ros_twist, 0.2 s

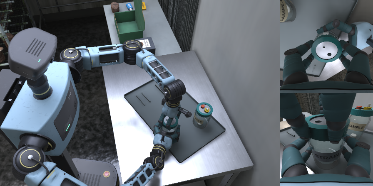R 523 126 64, 24 95 -18, 97 -25 0, 69, tips 18 -42 130, 19 43 131, -19 44 131, -19 -42 131. L 523 126 122, 0 -1 -100, -48 -88 1, 58, tips 20 37 130, 19 -37 131, -19 -36 131, -19 38 131. Base. Camera 482 -522 1118, -9 62 -78, 99 13 -1

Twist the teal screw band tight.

right_twist: {linear: {x: 0.000, y: 0.000, z: 0.000}, angular: {x: 0.00, y: 0.00, z: 0.00}}
right_gripper: {position: 0.055}
right_thumb: {thumb_x: 0.000, thumb_y: 0.000, thumb_z: 0.000}
right_index: {index_x: 0.000, index_y: 0.000, index_z: 0.000}
right_middle: {middle_x: 0.000, middle_y: 0.000, middle_z: 0.000}
right_ring: {ring_x: 0.000, ring_y: 0.000, ring_z: 0.000}
left_twist: {linear: {x: 0.002, y: 0.000, z: -0.007}, angular: {x: 0.00, y: -0.02, z: -1.07}}
left_gripper: {position: 0.043}
left_thumb: {thumb_x: 0.000, thumb_y: 0.000, thumb_z: 0.000}
left_index: {index_x: 0.000, index_y: 0.000, index_z: 0.000}
left_middle: {middle_x: 0.000, middle_y: 0.000, middle_z: 0.000}
left_ring: {ring_x: 0.000, ring_y: 0.000, ring_z: 0.000}
cmd_vel: {linear: {x: 0.000, y: 0.000}, angular: {z: 0.00}}
